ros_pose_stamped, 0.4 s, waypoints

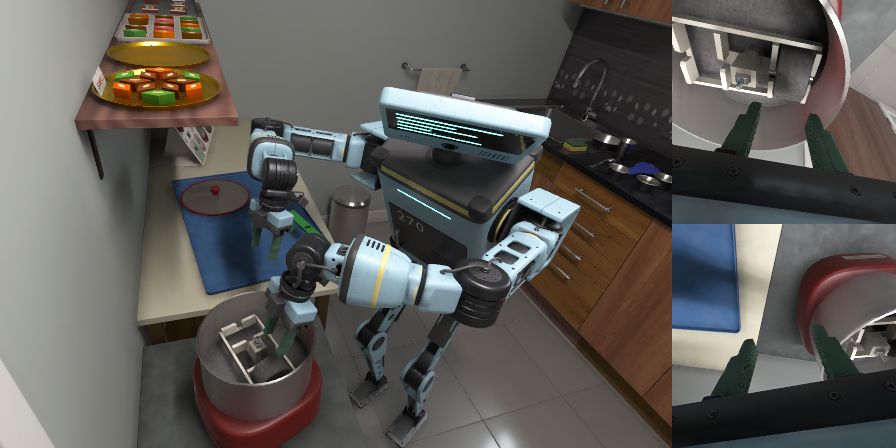R 497 -224 202, 21 2 -98, -5 100 0, 60. L 636 11 187, 30 -5 -95, 17 98 0, 48. Base. Camera 971 439 870, -61 -55 -58, -72 69 10
right_pose: {position: {x: 0.4967, y: -0.2237, z: 0.2025}, orientation: {x: -0.025, y: 0.994, z: 0.005, w: 0.106}}
right_gripper: {position: 0.0602}
left_pose: {position: {x: 0.6362, y: 0.0114, z: 0.1871}, orientation: {x: 0.086, y: 0.984, z: -0.014, w: 0.155}}
left_gripper: {position: 0.0485}
base: {forward: 0.0000, left: 0.0000, turn_left: 0.000}

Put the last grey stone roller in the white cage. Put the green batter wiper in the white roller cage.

right_pose: {position: {x: 0.4965, y: -0.2244, z: 0.2024}, orientation: {x: -0.026, y: 0.994, z: 0.005, w: 0.105}}
left_pose: {position: {x: 0.5518, y: -0.0261, z: 0.2016}, orientation: {x: 0.253, y: 0.959, z: -0.026, w: 0.126}}
left_gripper: {position: 0.0476}
